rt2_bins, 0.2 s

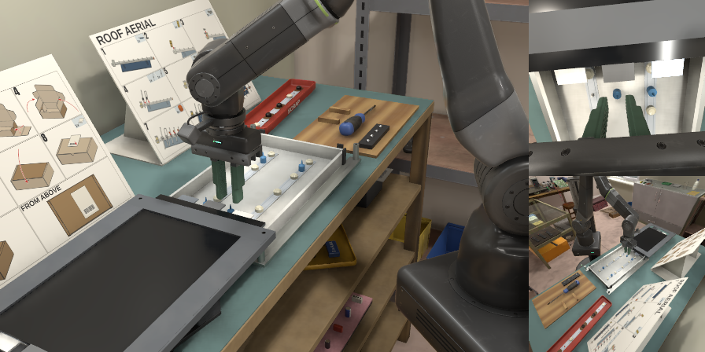R 345 354 53, 0 1 -100, 77 63 1, 22. Base. Camera -507 599 549, 83 -30 -47, -36 -93 -4

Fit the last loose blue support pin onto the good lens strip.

0 127 128 121 128 128 128 205 128 128 128
